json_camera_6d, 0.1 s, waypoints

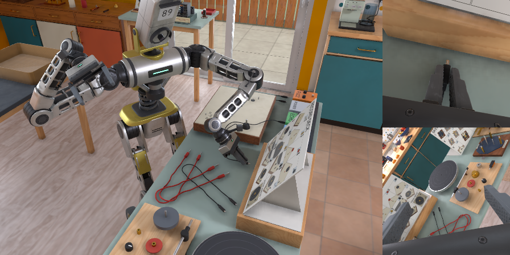R -317 -120 1071, 52 77 -36, -83 55 -3, 110. L 227 142 1384, 66 73 17, -39 53 -75, 11. Base. Camera 948, -1 -82 -58
{"right": {"position": [-0.317, -0.120, 1.071], "rotation": [-0.179, -0.315, -0.932, -0.834, 0.551, -0.026], "gripper": 0.110}, "left": {"position": [0.227, 0.142, 1.384], "rotation": [0.643, -0.427, -0.636, -0.393, 0.529, -0.752], "gripper": 0.011}, "base": [0.000, 0.000, 0.000]}

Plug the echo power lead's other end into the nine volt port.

{"right": {"position": [-0.317, -0.120, 1.071], "rotation": [-0.179, -0.315, -0.932, -0.834, 0.552, -0.026], "gripper": 0.110}, "left": {"position": [0.252, 0.071, 1.369], "rotation": [0.643, -0.427, -0.636, -0.390, 0.532, -0.752], "gripper": 0.000}, "base": [0.000, 0.000, 0.000]}
